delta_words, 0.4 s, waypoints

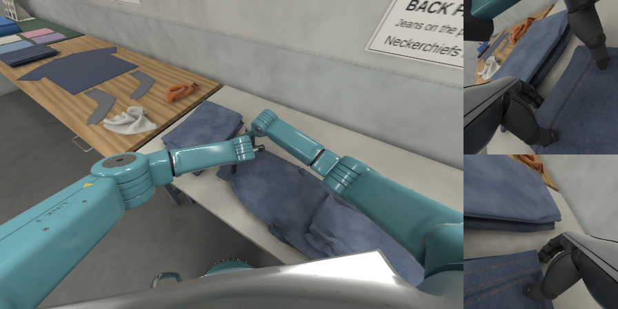R 84 552 493, 1 100 -7, -10 7 99, 56, tips 15 11 124, 21 82 125, 4 83 125. L -18 552 371, 5 100 -5, 63 -7 -78, 56, tips 15 -11 125, 21 -82 125, 4 -82 125. Base. Head -8 52. Camera 1389, 0 79 62, 100 0 0

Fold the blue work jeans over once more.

R right 1 down 5 near 1 tipaway 0 close 1t500500500i500499500m501500501 L down 4 near 1 tipaway 0 close 1t500499500i500501501m500500500 B500500500
